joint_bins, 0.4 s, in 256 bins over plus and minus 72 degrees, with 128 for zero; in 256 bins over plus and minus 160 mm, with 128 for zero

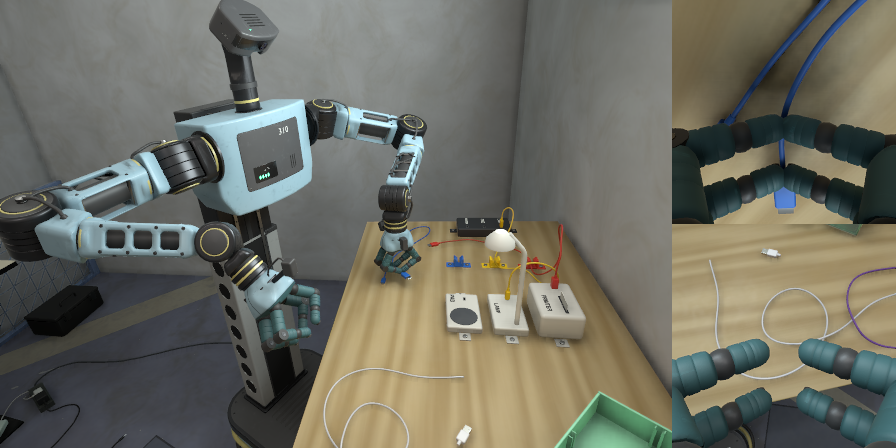R joints 112 92 -127 133 -127 45 -49, 473 -292 171, 65 17 -74, 25 -97 0, 16, tips 19 -16 109, 19 16 109, -19 16 109, -19 -16 109. L joints 69 49 -99 118 64 -74 -47, 370 150 14, 2 -2 -100, 50 86 0, 0, tips 19 5 110, 19 -6 110, -19 -6 109, -19 6 109. Torso joints 735. Base. Camera 860 -629 617, -60 67 -43, 77 62 -11

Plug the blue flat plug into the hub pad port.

128 128 128 128 128 128 128 36 128 128 128 128 128 128 128 128 128 128 128 128 130 133 134 123 146 126 142 0 128 128 128 128 128 128 128 128 128 128 128 128 128 128 128 128
